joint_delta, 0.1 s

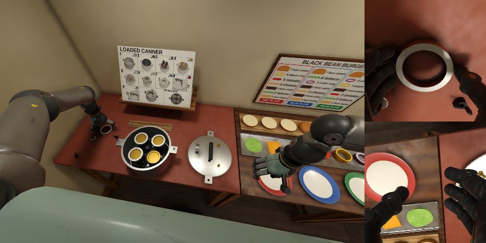R joints 107 64 -127 135 -69 -10 70, 354 -296 1009, 1 0 -100, 6 100 1, 45, tips 0 -30 145, 23 32 147, 0 32 147, -23 33 147. L joints 75 44 -128 39 -48 26 -151, 549 578 842, -2 3 -100, 34 -94 -3, 77, tips 0 48 145, 23 -46 146, 0 -47 146, -23 -47 147. Torso joints 876. Base. Camera 128 12 1594, 59 10 -80, 16 -99 0

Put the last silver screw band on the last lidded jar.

R500500500500500500500501t500500500i500500500m500500499r500501500 L497497499494502503500494t500496500i500507500m500506500r500506500 B500500500
